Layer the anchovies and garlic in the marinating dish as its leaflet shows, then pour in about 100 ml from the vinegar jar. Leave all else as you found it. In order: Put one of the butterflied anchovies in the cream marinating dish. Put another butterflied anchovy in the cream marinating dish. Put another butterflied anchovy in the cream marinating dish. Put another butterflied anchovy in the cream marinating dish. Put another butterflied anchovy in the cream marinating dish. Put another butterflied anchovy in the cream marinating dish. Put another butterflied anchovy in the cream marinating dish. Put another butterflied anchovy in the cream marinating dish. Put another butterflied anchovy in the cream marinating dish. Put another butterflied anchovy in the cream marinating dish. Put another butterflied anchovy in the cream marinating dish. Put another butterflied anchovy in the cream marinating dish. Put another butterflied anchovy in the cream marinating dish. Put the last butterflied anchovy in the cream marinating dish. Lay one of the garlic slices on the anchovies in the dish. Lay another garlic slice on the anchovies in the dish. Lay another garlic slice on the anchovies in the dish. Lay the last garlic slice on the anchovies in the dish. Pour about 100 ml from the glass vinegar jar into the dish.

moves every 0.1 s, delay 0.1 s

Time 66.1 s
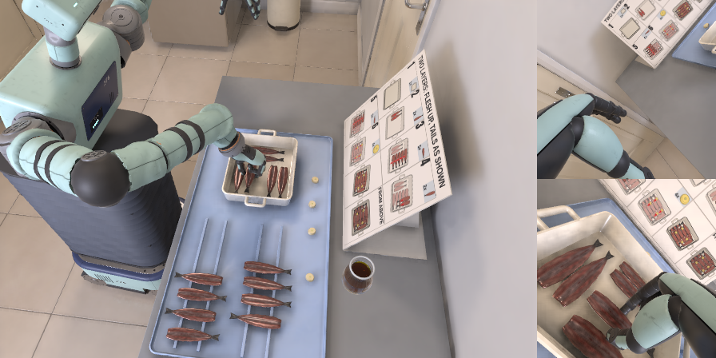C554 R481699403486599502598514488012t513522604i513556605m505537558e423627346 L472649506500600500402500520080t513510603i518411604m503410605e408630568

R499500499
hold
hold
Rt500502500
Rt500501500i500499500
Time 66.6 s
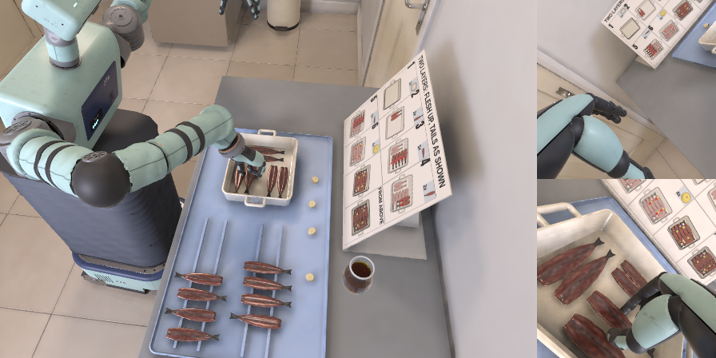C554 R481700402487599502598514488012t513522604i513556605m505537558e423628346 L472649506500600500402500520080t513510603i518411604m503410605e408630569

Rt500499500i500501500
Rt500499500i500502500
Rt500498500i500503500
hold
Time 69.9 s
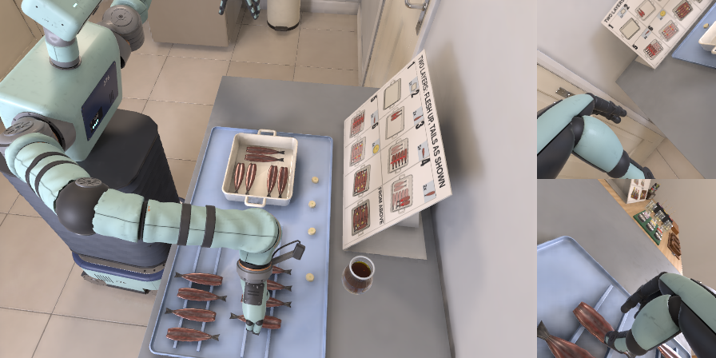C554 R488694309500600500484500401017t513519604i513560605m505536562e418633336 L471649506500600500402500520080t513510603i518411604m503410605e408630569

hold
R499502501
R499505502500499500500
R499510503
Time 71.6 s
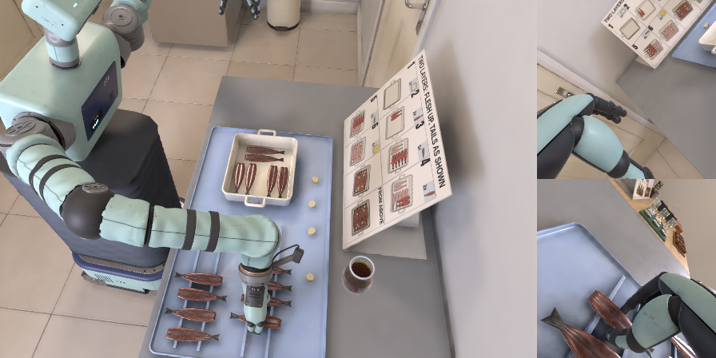C554 R488701310500600500485500401012t513522604i513557605m505536562e419636336 L472649506500600500402500520080t513510603i518411604m503410605e408630569

R498484501m500500498
R498473503500499500500t500503500m500500498
R498465509500496500500
R499472524500487500500
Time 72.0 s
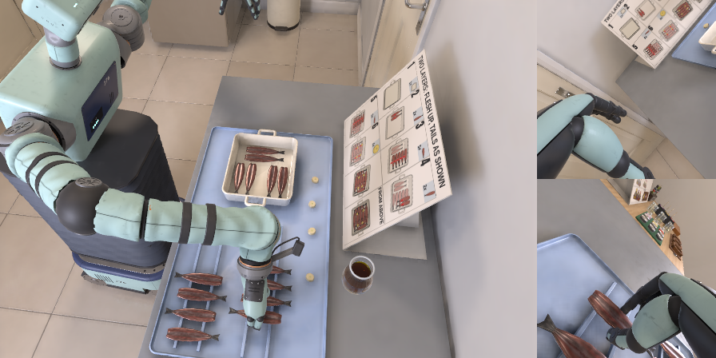C554 R488693311500600500487500401012t513523604i512557605m505536559e418632336 L472649506500600500402500520080t513510603i518411604m503410605e408630569

R499484539500479500500
R499493547500475501500
R499497550501473501500
R499499551501473500500
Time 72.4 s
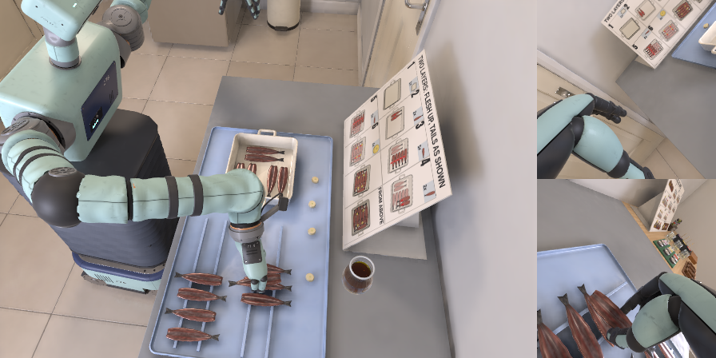C554 R488687329500600499519499402011t513523605i512557605m505536559e412625335 L471649506500600500402500520080t513510603i518411604m503410605e408630569

R499499551501473500500
R499499551501473500500
R499499550500473500500
R499499551501473500500
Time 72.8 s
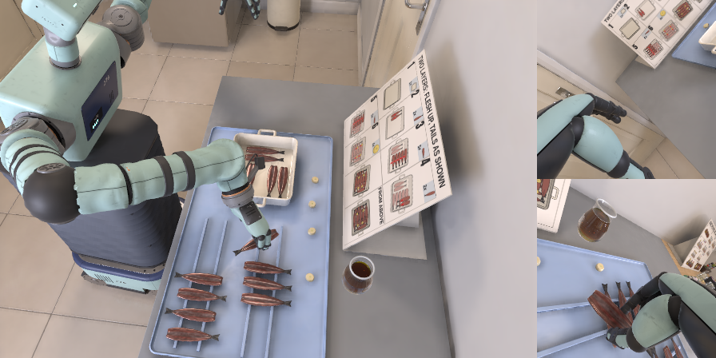C554 R488687351500600499557499418011t513523605i512557605m505536559e411622335 L472649506500600500402500520080t513510603i518411604m503410605e408630568

R500499551501473501500
R500499550501473501500
R499499550501473500500
R499499551501473500500
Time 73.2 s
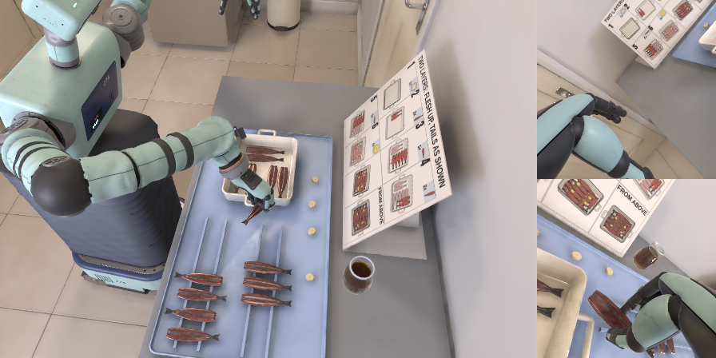C554 R488687374500600499585500447011t513523605i512557605m505536559e413621338 L472649506500600500402500520080t513510603i518411604m503410605e408630568

R499499550501473500500
R499501546501477500500
R499503541501482500500
R499504530501490500500
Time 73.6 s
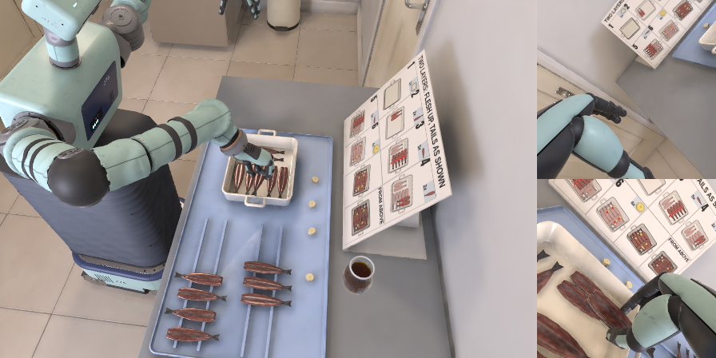C554 R487687395500600499598500481011t513523605i512557605m505536559e418622343 L472649506500600500402500520080t513510603i518411604m503410605e408630568

R499503518501496500500
R499502508
R499500502
hold
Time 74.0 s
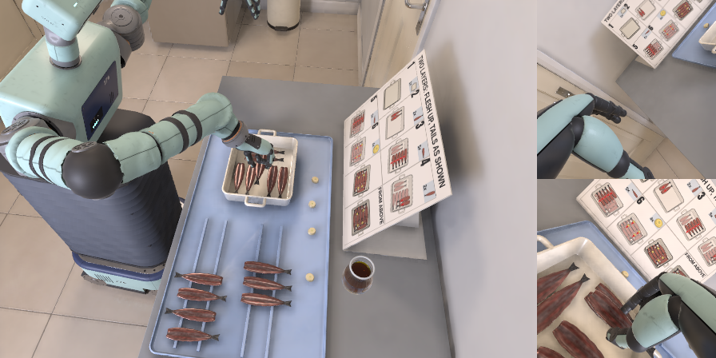C554 R487689402500600499599500488011t513523605i512557605m505536559e421623347 L472649506500600500402500520080t513510603i518411604m503410605e408630568

hold
R499501499
R499504499
R499510499
R498514498
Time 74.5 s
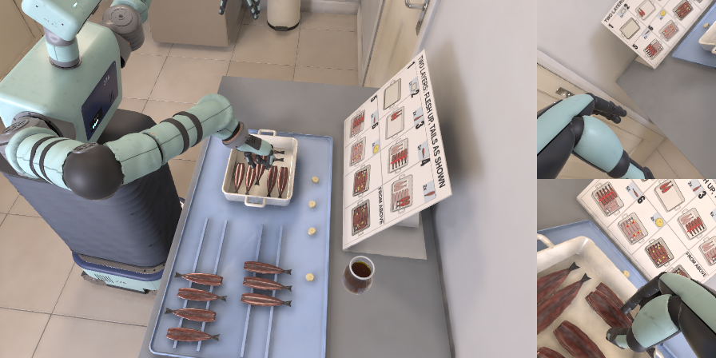C554 R488691402500600500599500488011t513523605i512557605m505536559e422624347 L472649506500600500402500520080t513510603i518411604m503410605e408630569

R498515498
R499515499
R499511500
R499506500
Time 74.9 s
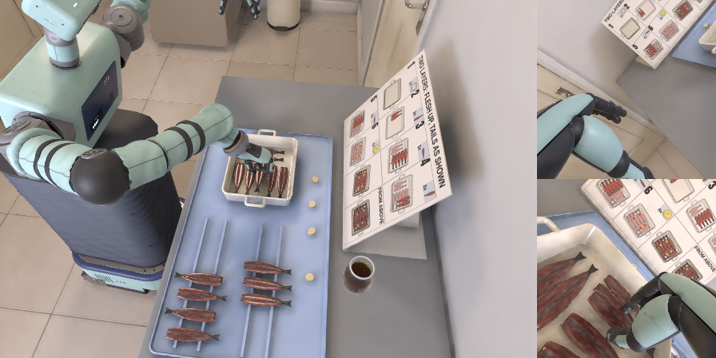C554 R488698402500600500599500488011t513523605i512557605m505536559e424627347 L472649506500600500402500520080t513510603i518411604m503410605e408630568

hold
hold
hold
Rt500502500i501498500
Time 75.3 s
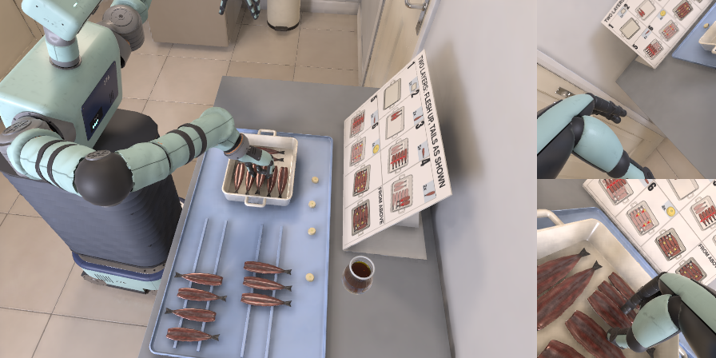C554 R488699402500600500599500488011t513523605i512557605m505536559e424628347 L472649506500600500402500520080t513510603i518411604m503410605e408630569

Rt500501500i500499500
Rt500499500i500501500
Rt500498500i500502500
Rt500497500i500503500
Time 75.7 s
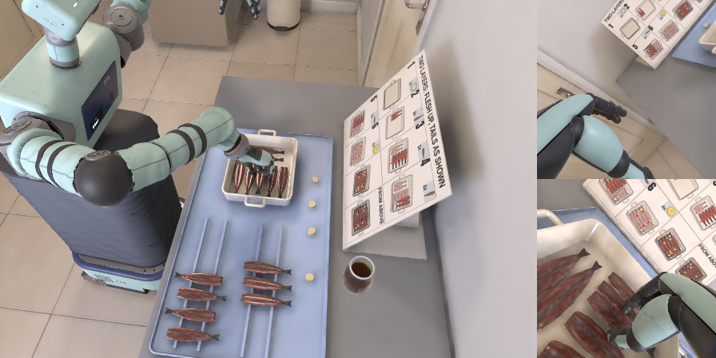C554 R488699402500600500599500488013t512522605i513558605m505536559e424628347 L472649506500600500402500520080t513510603i518411604m503410605e408630568

hold
Ri499500500
Ri500499500
R498495499
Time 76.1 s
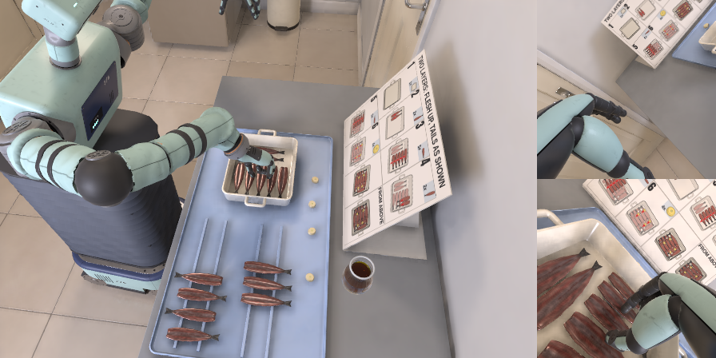C554 R488699402500600500599500488016t512520605i512560605m505536559e424628347 L472649506500600500402500520080t513510603i518411604m503410605e408630568

R498489499
R497480496500502500500t500499500m500500502
R495471491500505500500i500501500
R491473479500511500500
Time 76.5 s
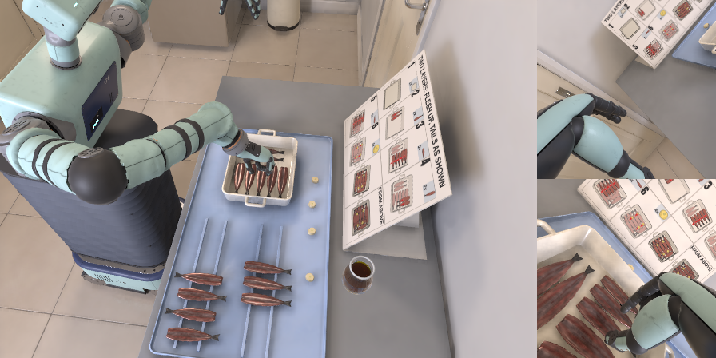C554 R487693400500600500599500486016t512519605i513560605m505536559e422625346 L472649506500600500402500520080t513510603i518411604m503410605e408630569

R485487464500519500500m500500502
R482497454500525500500
R481500451500527500500
R480500452500527500500
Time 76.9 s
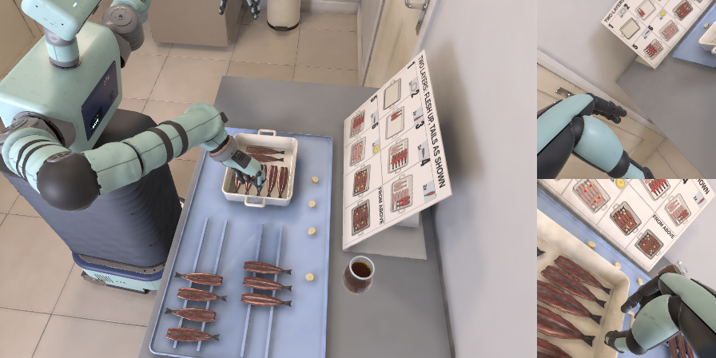C554 R481688384500600500590500457017t512519605i513561605m505536561e415621340 L472649506500600500402500520080t513510603i518411604m503410605e408630568

R480500452499526500500
R480500452499526501500
R480500451499527501500
R481500451499527500500
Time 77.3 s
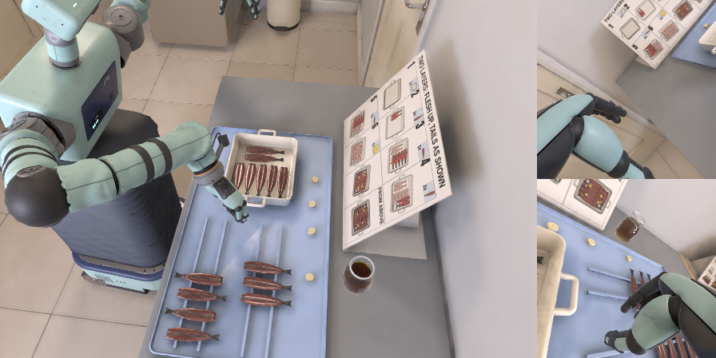C554 R473689363500600501566500425017t512519605i513561605m505536562e406620333 L472649506500600500402500520080t513510603i518411604m503410605e408630568

R481500452499527500500
R480500452500527501500
R480500451500526501500
R480500451499526500500
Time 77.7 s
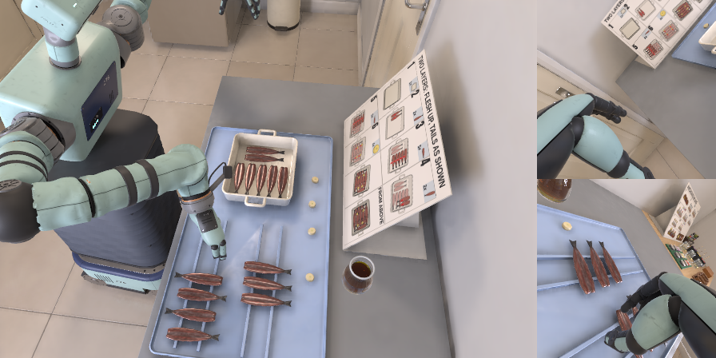C554 R464689339500600501527501404017t512519605i513561605m505536562e395622325 L472649506500600500402500520080t513510603i518411604m503410605e408630568

R480500452499527500500
R482502454499524501500
R483506459499518501500
R486509467499511500500
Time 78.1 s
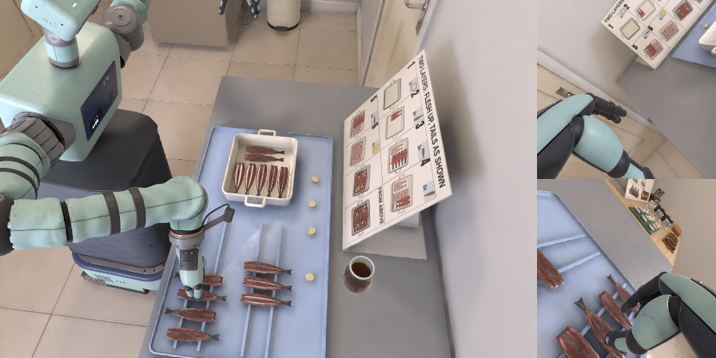C554 R457691320500600501493501400017t512519605i513561605m505536562e389624321 L472649506500600500402500520080t513510603i518411604m503410605e408630568

R491509478
R495506489499501500500
R497502496
hold
